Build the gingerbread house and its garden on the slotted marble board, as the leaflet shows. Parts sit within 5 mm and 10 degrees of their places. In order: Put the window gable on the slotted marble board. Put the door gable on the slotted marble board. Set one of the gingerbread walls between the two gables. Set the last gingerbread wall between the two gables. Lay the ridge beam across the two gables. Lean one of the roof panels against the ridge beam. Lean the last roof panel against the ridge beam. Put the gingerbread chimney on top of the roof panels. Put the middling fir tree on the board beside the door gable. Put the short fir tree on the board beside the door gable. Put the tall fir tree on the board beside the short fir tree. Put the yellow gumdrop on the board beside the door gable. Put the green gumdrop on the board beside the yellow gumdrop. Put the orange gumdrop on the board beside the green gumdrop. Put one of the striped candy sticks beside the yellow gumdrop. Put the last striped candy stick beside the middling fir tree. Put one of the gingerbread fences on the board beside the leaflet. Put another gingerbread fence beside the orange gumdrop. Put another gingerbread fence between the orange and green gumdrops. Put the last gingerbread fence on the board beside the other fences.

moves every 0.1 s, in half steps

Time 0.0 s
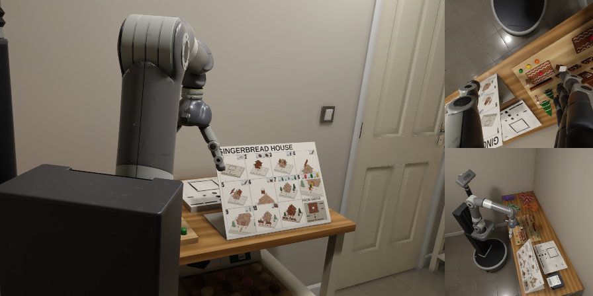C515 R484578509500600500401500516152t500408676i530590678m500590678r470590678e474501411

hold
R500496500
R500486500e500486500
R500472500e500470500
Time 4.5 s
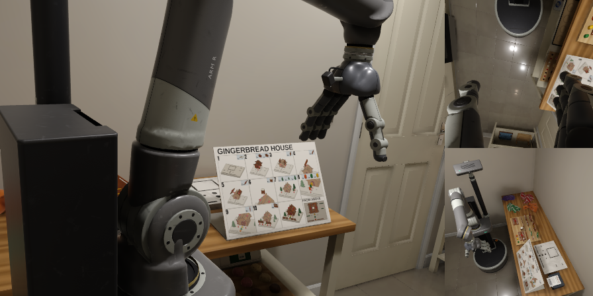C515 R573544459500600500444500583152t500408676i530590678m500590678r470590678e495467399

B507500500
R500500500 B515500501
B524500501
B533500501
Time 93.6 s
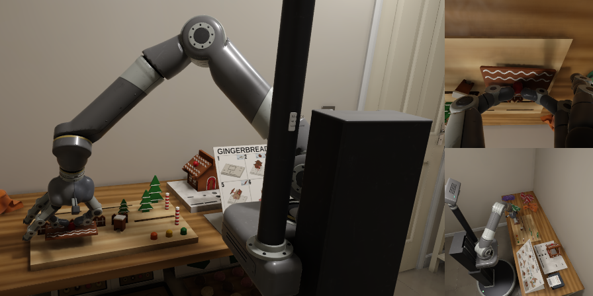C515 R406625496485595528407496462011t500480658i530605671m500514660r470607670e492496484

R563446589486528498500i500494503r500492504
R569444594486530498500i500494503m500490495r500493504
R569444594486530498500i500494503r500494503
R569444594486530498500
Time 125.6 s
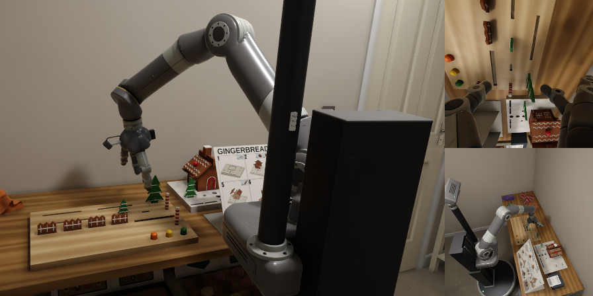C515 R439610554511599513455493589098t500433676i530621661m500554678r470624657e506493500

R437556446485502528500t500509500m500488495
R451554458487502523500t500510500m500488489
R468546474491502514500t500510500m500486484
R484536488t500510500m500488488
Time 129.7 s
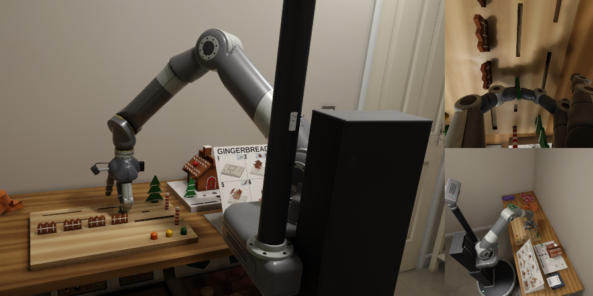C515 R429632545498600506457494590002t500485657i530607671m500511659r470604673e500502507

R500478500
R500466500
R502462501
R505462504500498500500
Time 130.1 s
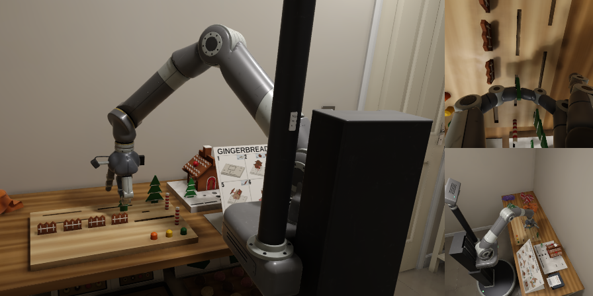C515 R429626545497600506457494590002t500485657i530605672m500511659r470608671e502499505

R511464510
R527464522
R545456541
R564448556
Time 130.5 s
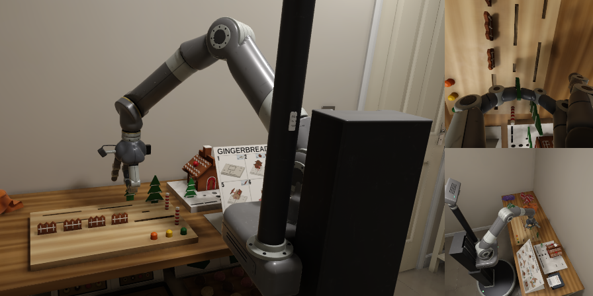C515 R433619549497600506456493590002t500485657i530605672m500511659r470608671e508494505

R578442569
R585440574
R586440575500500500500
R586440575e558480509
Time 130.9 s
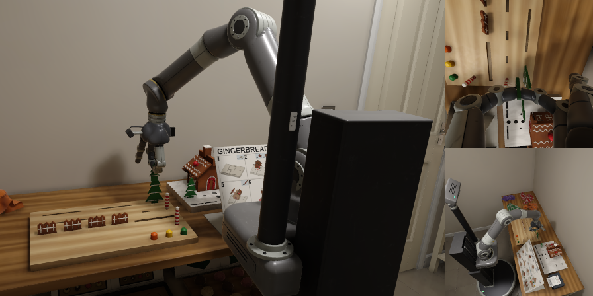C515 R453604567497600506456493589002t500485657i530605672m500511659r470608671e521487506

R587444578e554484512
R588450581501498498500
R591456580
R593460580
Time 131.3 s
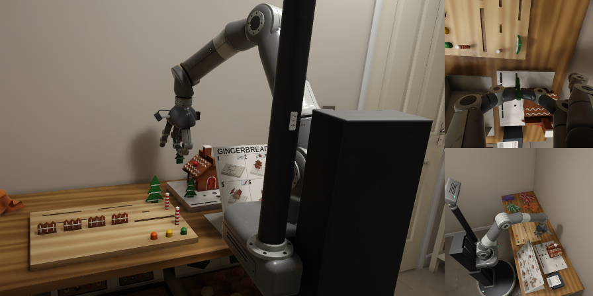C515 R470594582497600507455493589002t500485657i530605672m500511659r470608671e532484509

R596468584
R595478586500500500500
R595484586
R597492585
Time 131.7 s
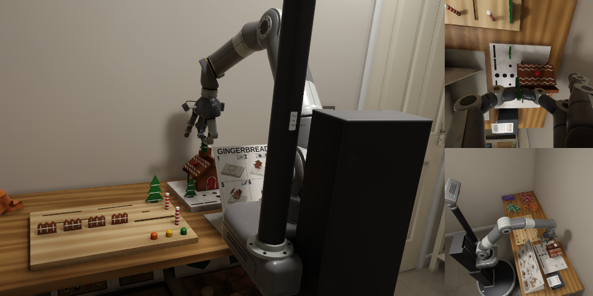C515 R494587603496600506455493589002t500485657i530605672m500511659r470608671e540487515

R597500585
R594512583502500501500
R589524579
R580540570
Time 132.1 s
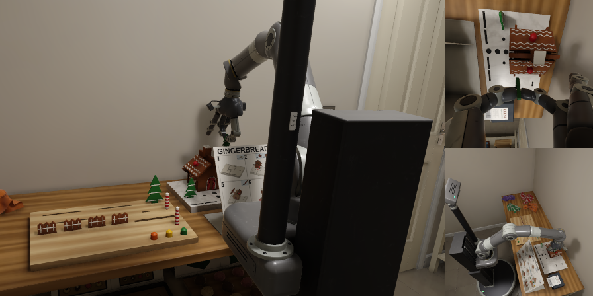C515 R515589621496600507454492589002t500485657i530605672m500511659r470608671e546494526

R567558560503498499500
R552578549
R540596536
R528604526
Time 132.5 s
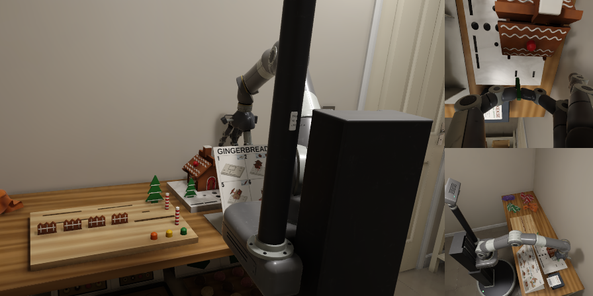C515 R528606632496600507454492588002t500485657i530605672m500511659r470608671e550506536

R515600516
R506582507
R500560500
R499534497
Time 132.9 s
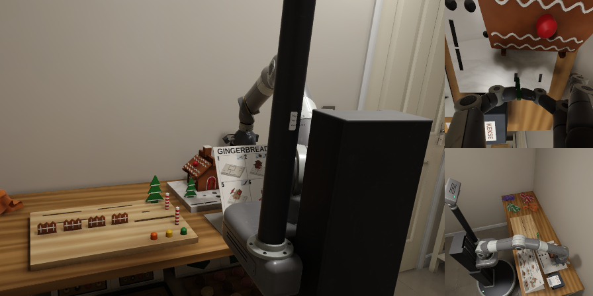C515 R530623635496600507454492588002t500485657i530605672m500511659r470608671e551515542

R498512499
hold
hold
R499502497
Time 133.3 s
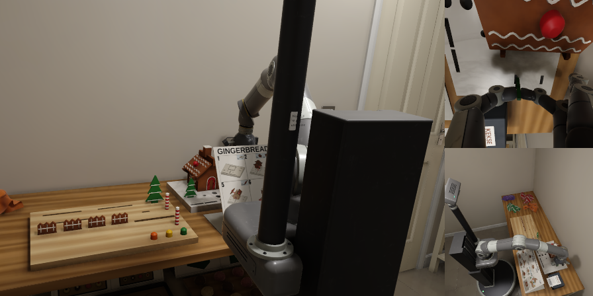C515 R530626634496600508454492588002t500485657i530605672m500511659r470608671e551515542

R501508498
R501510498502502501500
R501510498
R500510500
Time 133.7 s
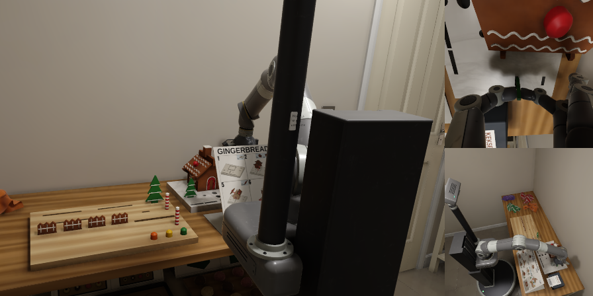C515 R530628634496600508455491589002t500485657i530605672m500511659r470608671e551515542

R500512500
R500512500
R501510498
R500510500e507508503
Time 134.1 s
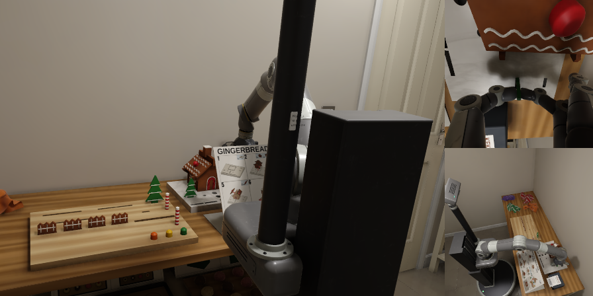C515 R530631634496600508454491589002t500485657i530605672m500511659r470608671e551516542

R500512500
R500512500
R498508499
hold
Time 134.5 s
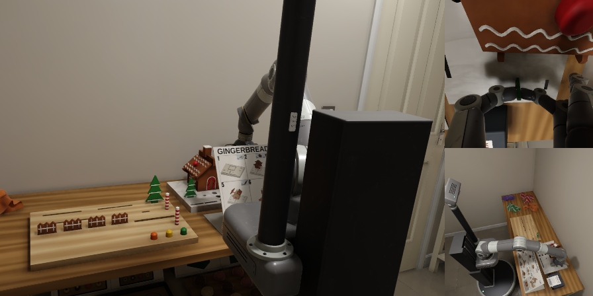C515 R530633634496600508455491589002t500485657i530605672m500511659r470608671e552518543

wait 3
R500502500
hold
hold
Rt500502499m500496498
Rt500501500m500499500
Rt500499500m500501500
Rt500497500m500502500
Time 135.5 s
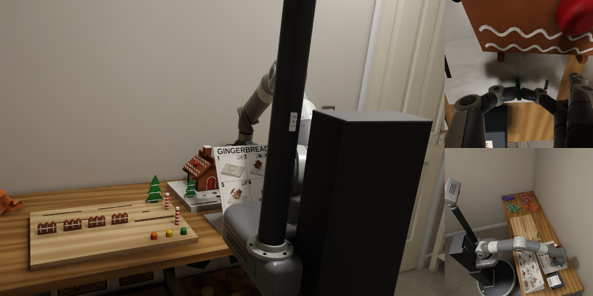C515 R530633634496600508454491589004t500485657i530605672m500512659r470608671e552518543

Rt500496500m500503500
R500502500t500495500i500502498m500505500r500502499
Ri500511492m500505500r500508494
Rt500497501i500513491m500504501r500507495
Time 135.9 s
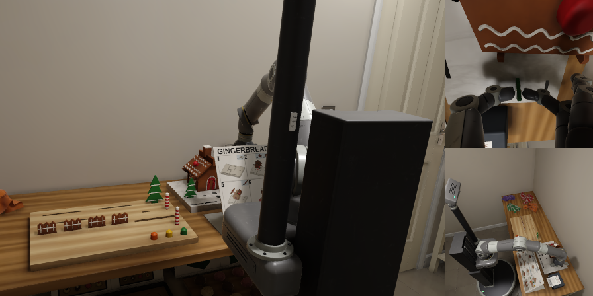C515 R530633634496600508454491589014t500480657i530610668m500517659r470612668e552518543

Ri500515489r500509493
Ri500510492r500509493
R500494500i500507494r500505496
R500476500r500505496
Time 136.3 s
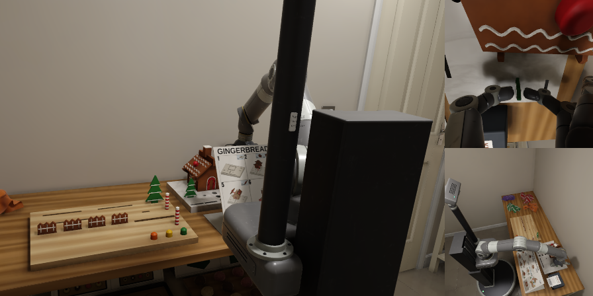C515 R530633634496600508455491589016t500479658i530623659m500518660r470619662e552518543

R500452500r500505496
R500428500r500504496
R497418497r500503497
R492420494
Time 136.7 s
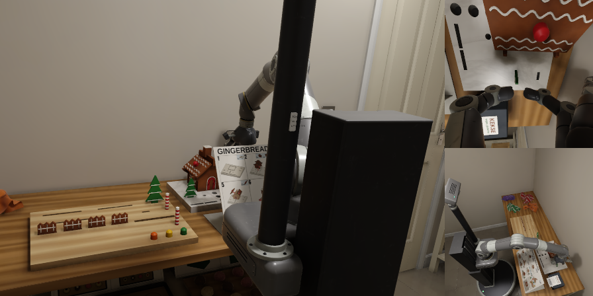C515 R530616634496600509455490589017t500479658i530624657m500518660r470624658e552511539

R483428485497500501500
R462430472496500505500
R443430456494500508500
R425436443492500512500
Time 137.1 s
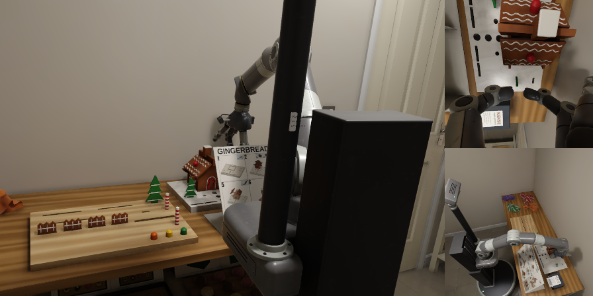C515 R522602628492599507455491589017t500479658i530624657m500518660r470624657e551502533

R413444435488500516500
R408454431488500516500
R406466428490502517500
R404478427490502517500
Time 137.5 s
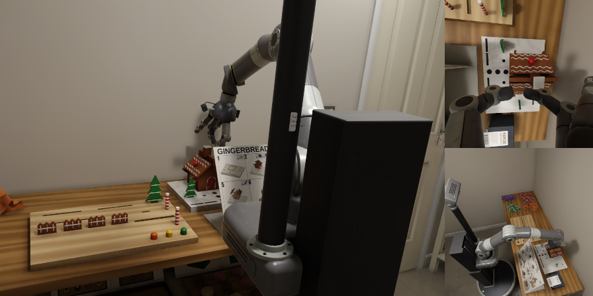C515 R499591610479598499457491590017t500479658i530624657m500518660r470624657e548494525

R402488426488500516500
R402502426488500516500
R402516426490500517500
R404528427490500517500
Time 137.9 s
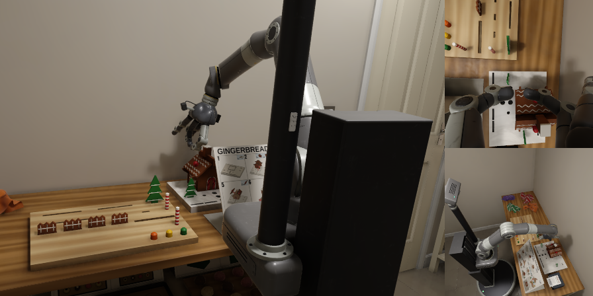C515 R477593594467594492458493590017t500479658i530624657m500518660r470624657e545490520

R407538429490500517500
R408546431492500518500
R413548435492500516500e492514516
R425546443493502515500
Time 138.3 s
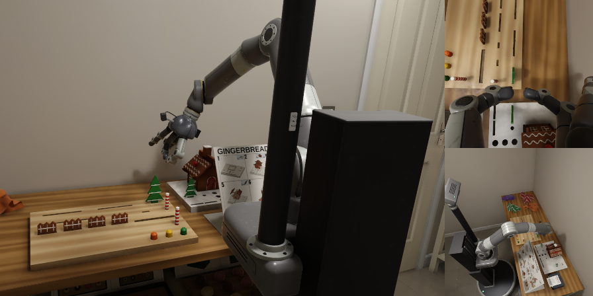C515 R457603579457589486459494591017t500479658i530624657m500518660r470624657e542492522

R443544456494502513500
R464536472
R481528484498500504500
R494514495
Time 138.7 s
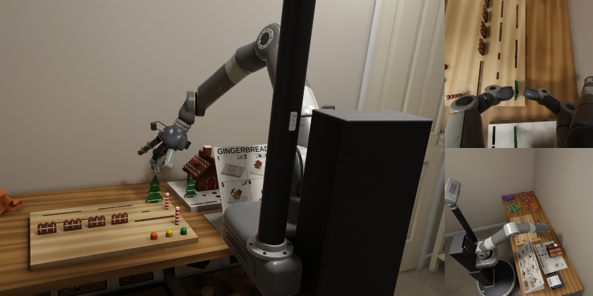C515 R449610573453587484459495591017t500479658i530624657m500518660r470624657e540495525

R500506500
hold
hold
R500516500
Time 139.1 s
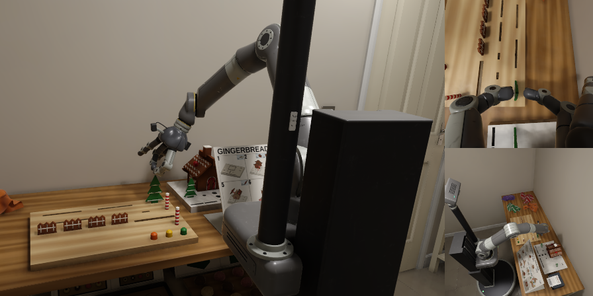C515 R449610573452586484459494591017t500479658i530624657m500518660r470624657e540496526

R500534500
R500548500
R500552500
R501542498
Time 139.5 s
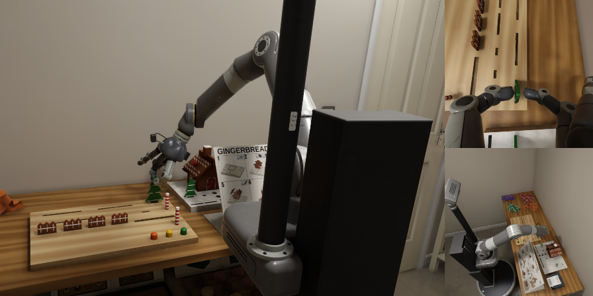C515 R449619573452586484459495591017t500479658i530624657m500518660r470624657e539501530

R501528498
R500514500
hold
hold
Rt500505500m500496500
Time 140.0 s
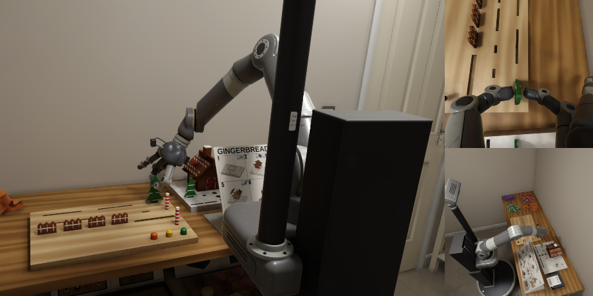C515 R449624573452586484459495591017t500479658i530624657m500518660r470624657e539503531

Rm500495500
Rt500505500m500495500
Rt500504500m500495500
Rt500504500m500495500
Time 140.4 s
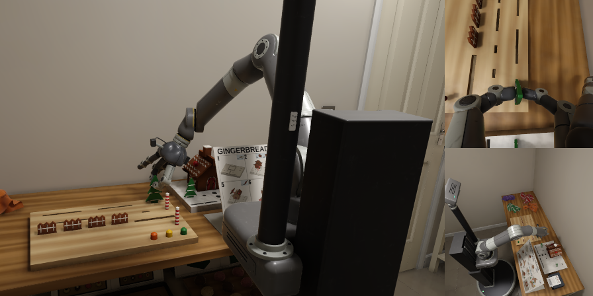C515 R449623573452586484459494591006t500484658i530624657m500513660r470624657e539502531

Rt500504500m500495500
Rt500500499m500498499r500499501
Rt500501497i500497503m500495496r500495505
Rt500503497i500493506m500493495r500493506
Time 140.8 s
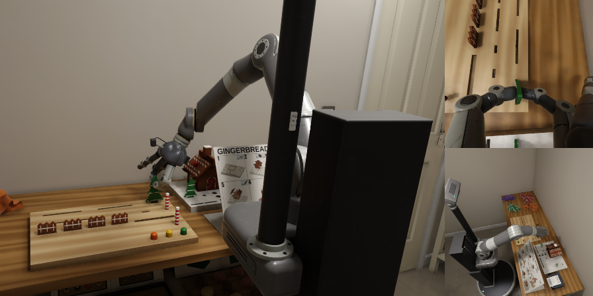C515 R449623573452586484459494591004t500485658i530624657m500512661r470624657e539502531

Ri500493506r500492506
Rt500504498i500492506m500493497r500492506
Ri500492506r500492506
Ri500492506r500492505
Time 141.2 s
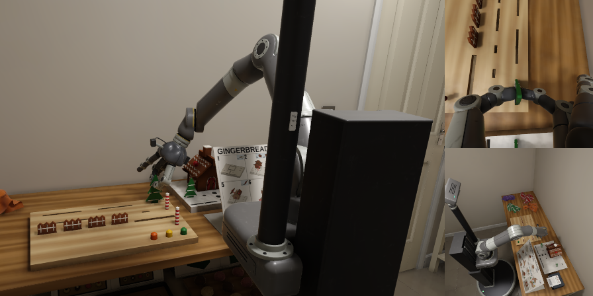C515 R449623573452586484459494591002t500485657i530614666m500510659r470613666e539502531

R502496501t500505498i500492505r500492505
R502484501i500494504r500492505
R500472500i500496503r500492505
R503466499t500504498i500495503r500492504
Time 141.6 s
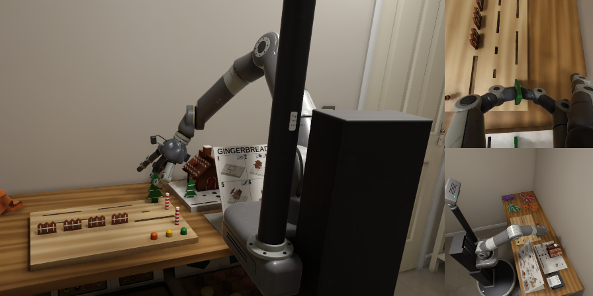C515 R449620573452586484459494591002t500485657i530607671m500510660r470603673e539501530

R506466501i500498501r500495502
R517468506i500501499r500497501
R525468512500502500500i500499500r500496501
R530466516500510500500
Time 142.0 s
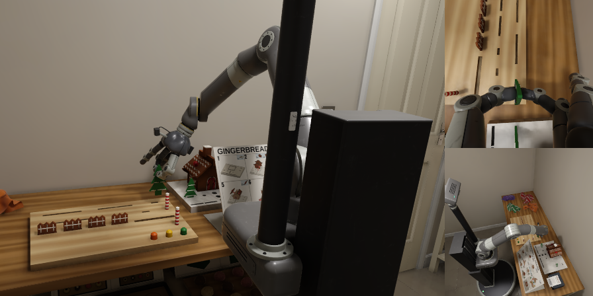C515 R453613574452586485460494591002t500485657i530604672m500510660r470596675e542497527

R532468517500522500500i500496502r500498501
R535470519498538499500i500496502
R535468519500552500500
R541462521500556500500i500497501
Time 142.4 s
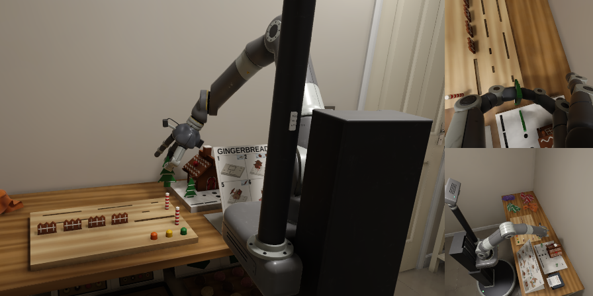C515 R459607578450586495481495598002t500485657i530600674m500510660r470595676e545488518

R548456525500558500500i500497501
R555454530501558498500
R556452532501558498500i500497501
R554450532500556500500
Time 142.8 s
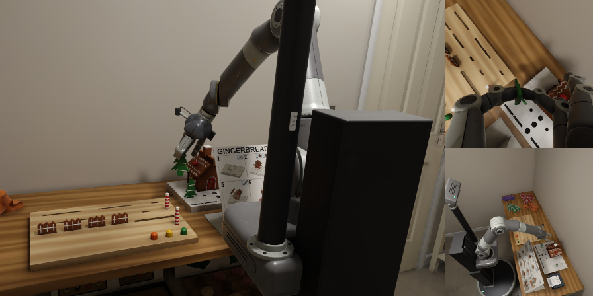C515 R470597585453587517526495596002t500485657i530597675m500510660r470595676e546478504

R554450532501556498500
R553454533501558498500
R550456534501558498500
R550462534501556498500
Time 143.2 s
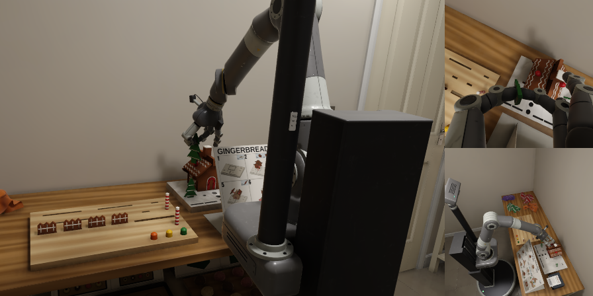C515 R483587592465586536565495576002t500485657i530594676m500510660r470595676e543473491

R548468535501556498500
R545472536502558496500
R540478536502558496500
R538484537502558496500
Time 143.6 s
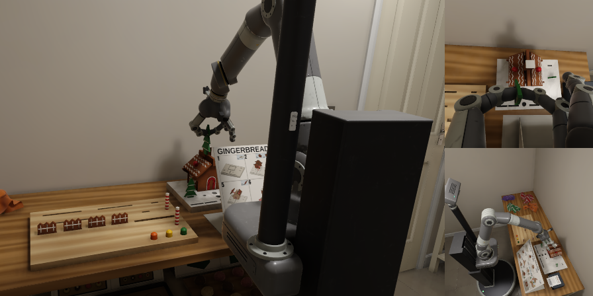C515 R495579601486587548593495536002t500485657i530594676m500510660r470594676e536473486

R539488540502556496500
R541494545499554497500
R544500553499552497500
R544510558502552496500
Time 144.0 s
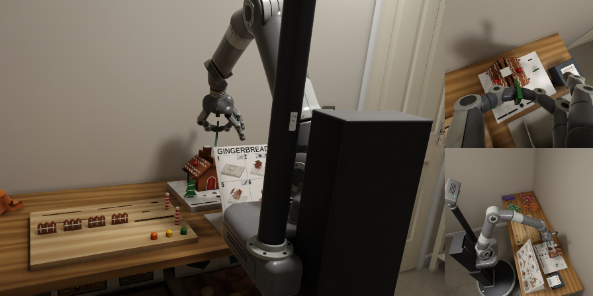C515 R505577611507587549600495494002t500485657i530594676m500510660r470594676e525478491

R541520559502552496500
R539530564501552498500
R539542569501554498500
R533554571501554498500e457586588
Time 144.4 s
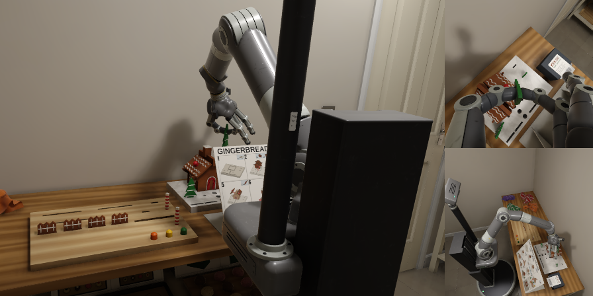C515 R514584625527587541589494454002t500485657i530594676m500510660r470594676e511491504

R530560569501554498500
R530558564501550498500
R526554558501546498500
R521546549502542501500
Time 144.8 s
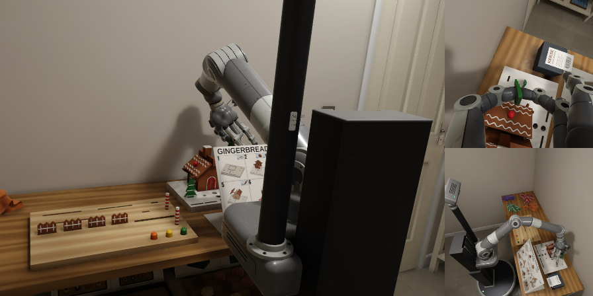C515 R521596639542587527564492423002t500485657i530594676m500510660r470594676e507515525

R517538539502538501500
R511534529500534500500
R509548528500522500500
R508570530
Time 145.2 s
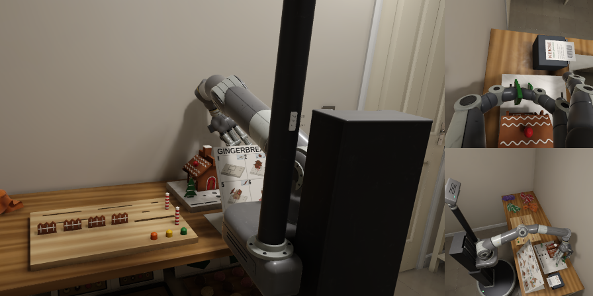C515 R524606646548587515543492410002t500485657i530594676m500510660r470594676e512537539

R504566524
R499546513
R497524505
R499508502502500501500
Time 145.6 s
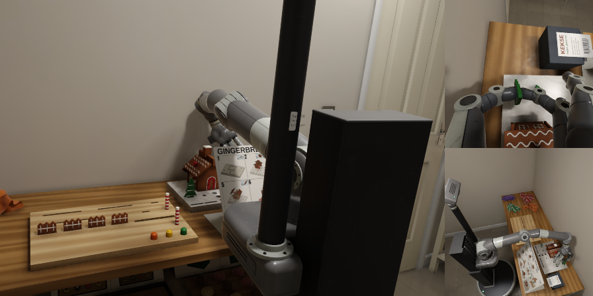C515 R524617649548587515542492410002t500485657i530594676m500510660r470594676e514547543

hold
hold
hold
hold
R500502500
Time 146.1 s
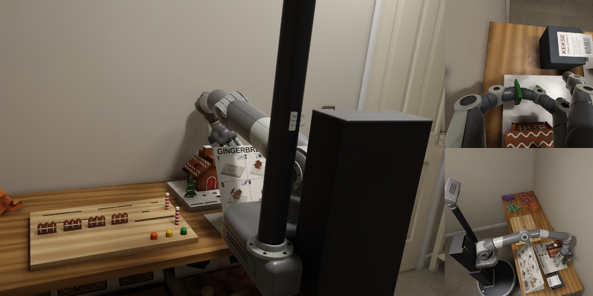C515 R524617649547587515542493410002t500485657i530594676m500510660r470594676e514546543

R500506500499500497500
R499510502
R499512502
R500510500
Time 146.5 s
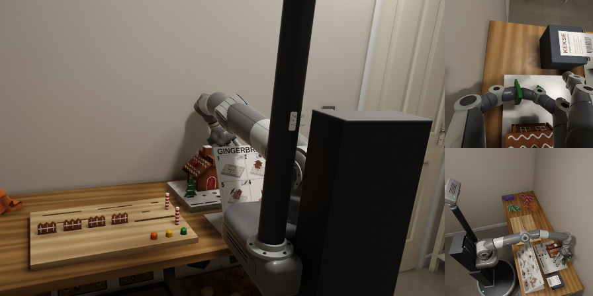C515 R524619650549586515542492410002t500485657i530594676m500510660r470594676e515549544

R500510500
R500510500
R500510500
R500510500
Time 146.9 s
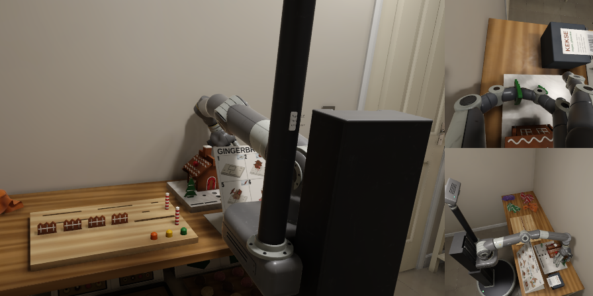C515 R524621650549586515542492410002t500485657i530594676m500510660r470594676e514550544

R500512500
R500512500
R500510500
hold
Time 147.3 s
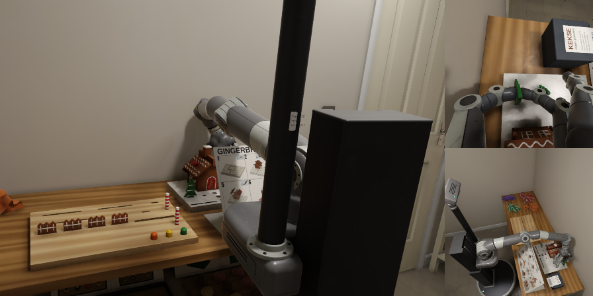C515 R524624650549586515542492410002t500485657i530594676m500510660r470594676e514551544

hold
Rt500503499m500495497
Rt500501500m500498499
Rt500499500m500501500
Rt500497500m500502500
Rt500496500m500503500
Rt500495500i500502499m500505500r500502499
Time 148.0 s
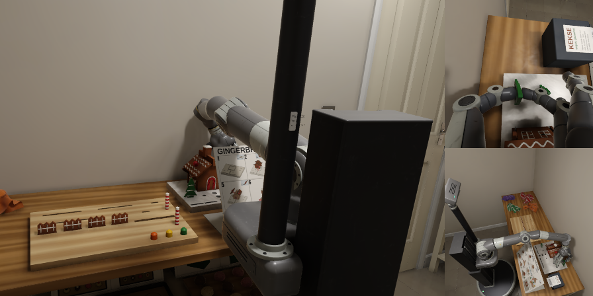C515 R524624650548586515542492410007t500483658i530594676m500513660r470594676e515551544

Rt500495500i500515492m500506500r500515492
Rt500498500i500517491r500517491
Rt500499500i500516490r500516490
Ri500515490r500515489
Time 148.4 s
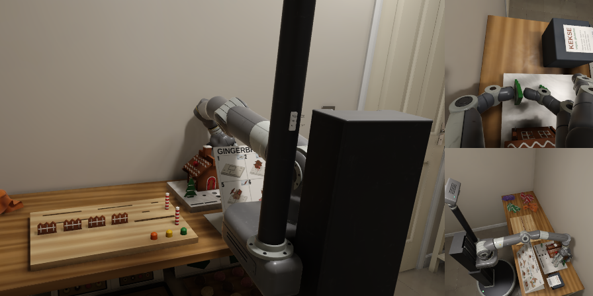C515 R524624650548586515542492410016t500479657i530609669m500518660r470609669e514551544

R500496500i500512491r500513490
R500478500i500509493
R501460498r500505496
R501456494500502500500i500504496
